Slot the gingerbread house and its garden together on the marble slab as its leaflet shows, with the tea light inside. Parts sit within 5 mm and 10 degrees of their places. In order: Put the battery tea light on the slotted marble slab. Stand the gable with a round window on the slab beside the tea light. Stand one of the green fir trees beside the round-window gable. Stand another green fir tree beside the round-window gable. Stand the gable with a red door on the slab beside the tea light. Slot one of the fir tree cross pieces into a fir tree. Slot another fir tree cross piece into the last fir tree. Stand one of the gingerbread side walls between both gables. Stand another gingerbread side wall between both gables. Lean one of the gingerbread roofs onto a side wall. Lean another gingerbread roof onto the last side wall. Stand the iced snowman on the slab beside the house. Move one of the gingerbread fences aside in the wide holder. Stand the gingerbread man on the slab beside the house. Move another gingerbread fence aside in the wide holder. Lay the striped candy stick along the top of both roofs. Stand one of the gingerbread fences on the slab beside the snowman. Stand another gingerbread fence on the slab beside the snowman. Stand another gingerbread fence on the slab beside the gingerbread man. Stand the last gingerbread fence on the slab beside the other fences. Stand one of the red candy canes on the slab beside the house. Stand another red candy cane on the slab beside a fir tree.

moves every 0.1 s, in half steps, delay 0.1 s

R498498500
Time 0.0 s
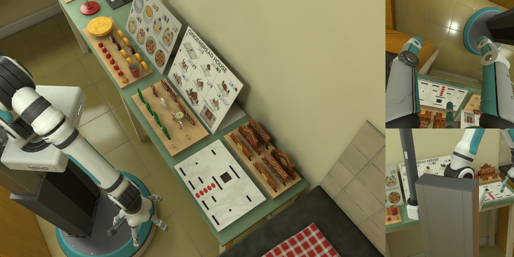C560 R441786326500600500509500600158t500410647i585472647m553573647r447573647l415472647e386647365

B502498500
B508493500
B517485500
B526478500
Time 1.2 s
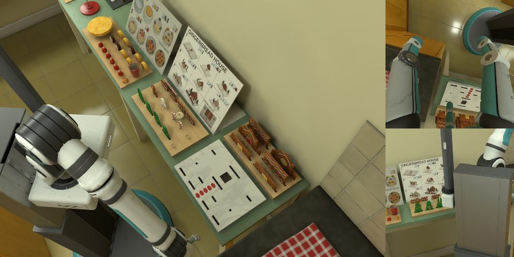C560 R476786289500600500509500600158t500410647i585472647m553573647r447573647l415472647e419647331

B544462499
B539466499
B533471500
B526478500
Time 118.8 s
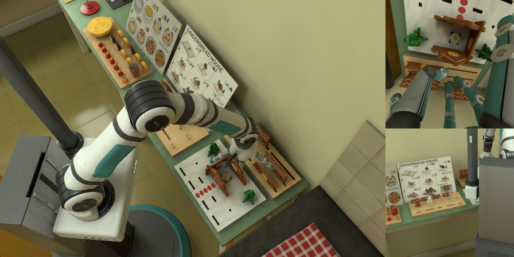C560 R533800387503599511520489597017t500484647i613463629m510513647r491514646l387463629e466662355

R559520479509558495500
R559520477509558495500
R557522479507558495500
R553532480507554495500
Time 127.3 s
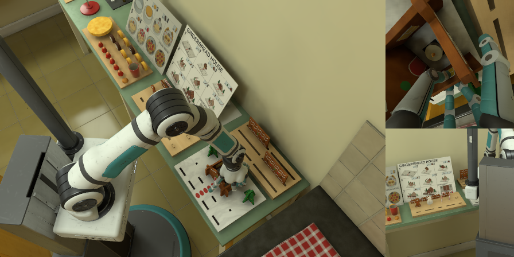C560 R524827371506599490554488416004t500490646i589471645m506508646r494509646l405469643e476674359

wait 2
R498490500t500507496m496495497r502497498l498499499
R498480500t500499500m500499500r501500500l499500500
R498462498m501500500r500501500
R496446498m501500500
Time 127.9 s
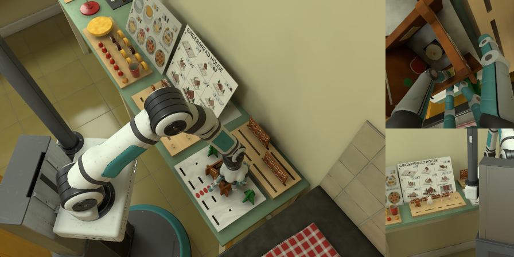C560 R524823371506599490554488416007t500488646i589471645m507509647r493509647l405469643e474672358

R498428500500498500500t500500499m500501499r500501499
R501418504500494500500t500499499i502500499m501501499r499501499l498499499
R508418517500484502500t500496500i504499498m502503500r498503500l496498497
R518430534500474502500
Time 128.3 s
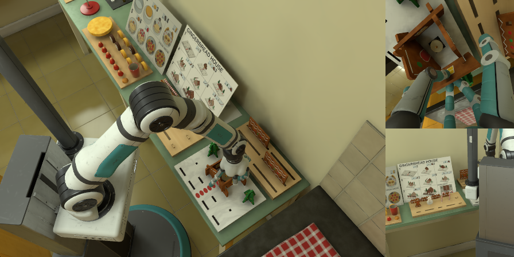C560 R525809372507599490557488418010t500487646i590471645m508510646r492510646l405469643e468664356

R528454552500460504500i510497494l492497494
R532478564498450504500i513496492r499501500l489497492
R538496571498444504500i513496491m500501500l489497492
R539504573498442504500t500499500i512496491l491497492
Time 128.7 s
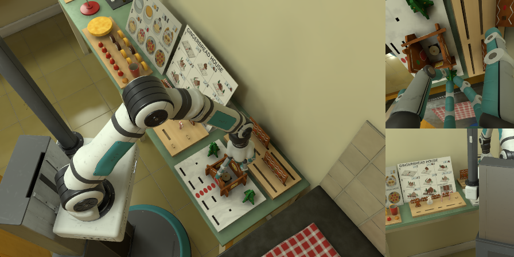C560 R531801384507599491579489440016t500484646i602467638m510513647r491513646l396466637e465662359

R539508573498440504500i508497493l494498494
R537508575498440504500i506498495
R537508573498442502500
R537508573498442502500i503499497l494498494
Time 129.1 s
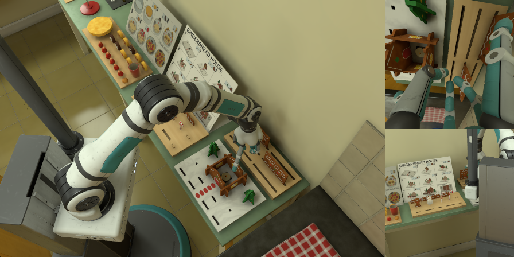C560 R540803400507599492598491480017t500483646i610464631m509513647r491513646l392465634e469670366

R539508573498440502500
R539508575498440502500
R537508573498442500500l496499496
R534508569496446500500
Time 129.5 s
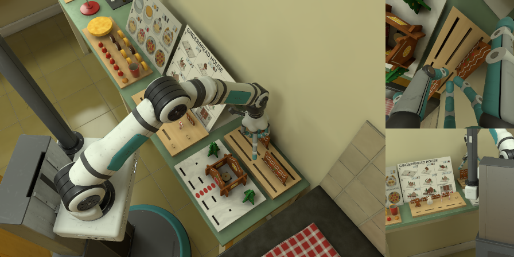C560 R549805417509599493597493524017t500483646i611464631m509513647r491513646l390464632e473682374

R528510554498456498500l496499496
R519514541498468498500
R511512522500482498500
R505510509500492500500
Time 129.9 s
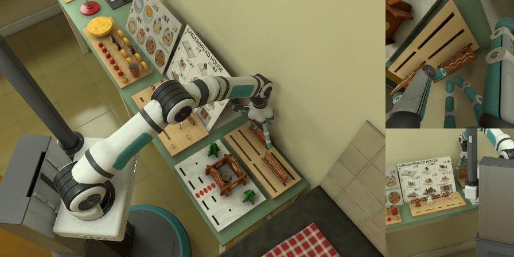C560 R555808428511599494586494551017t500483646i611464631m509513647r491513646l390465632e476693380

R500506500
hold
R496500498
hold
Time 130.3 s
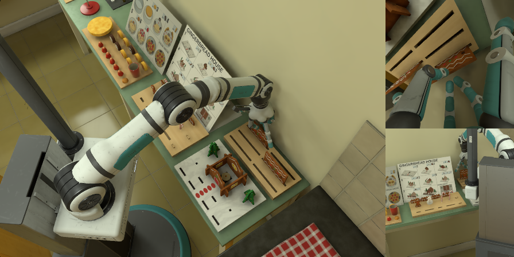C560 R555810429511599494585494553017t500483646i611464631m509513647r491513646l389464631e476696381

hold
R498498498
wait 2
R496504498500498498500
R496512498
R496520498
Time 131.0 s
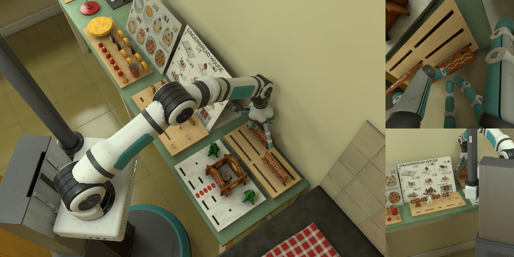C560 R555811429511599494584494553017t500483646i611464631m509513647r491513646l389464631e476696381

R498524498t500501500m499499500r501499500l498499498
R498520500m499498499r501499499
R498514500t500505498i499500500m497495498r503496498l499499499
R498504498500498500500t500502500i502499498m498498500r501498500l498499497
